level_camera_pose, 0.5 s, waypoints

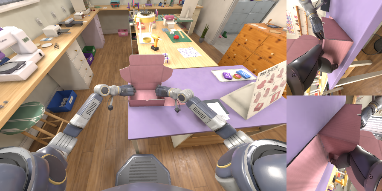R 129 550 485, 6 59 80, -100 7 2, 0, tips 15 37 124, 21 52 125, 4 50 125, -12 49 121, -27 49 109. L -94 549 461, 9 78 62, -100 9 3, 6, tips 13 -35 124, 21 -55 125, 4 -56 125, -12 -56 122, -28 -57 109. Base. Head -2 51. Camera 1375, 0 78 63, 100 0 0
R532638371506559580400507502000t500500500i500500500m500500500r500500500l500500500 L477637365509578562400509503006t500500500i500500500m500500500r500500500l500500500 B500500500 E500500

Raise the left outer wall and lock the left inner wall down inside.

R532639371505558581400506501000t502510497i499495498m500498499r500499500 L478635366510575565401509505009t500502499i500497500m500497500r500497500l499497500
